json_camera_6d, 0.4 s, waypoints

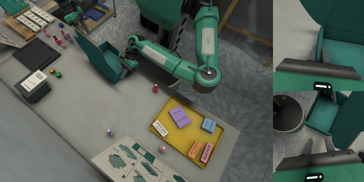R -282 -322 843, 37 66 66, -17 74 -65, 40. L -90 -89 861, -44 75 50, -71 -63 32, 16. Base. Camera 752, -1 -46 -89
{"right": {"position": [-0.282, -0.322, 0.843], "rotation": [0.911, -0.129, -0.391, -0.172, 0.743, -0.647], "gripper": 0.040}, "left": {"position": [-0.090, -0.089, 0.861], "rotation": [-0.547, 0.215, -0.809, -0.713, -0.627, 0.315], "gripper": 0.016}, "base": [0.000, 0.000, 0.000]}

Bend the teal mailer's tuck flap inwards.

{"right": {"position": [-0.314, -0.334, 0.838], "rotation": [0.520, -0.012, -0.854, -0.593, 0.715, -0.370], "gripper": 0.047}, "left": {"position": [-0.091, -0.084, 0.868], "rotation": [-0.530, 0.195, -0.825, -0.716, -0.624, 0.313], "gripper": 0.016}, "base": [0.000, 0.000, -0.001]}
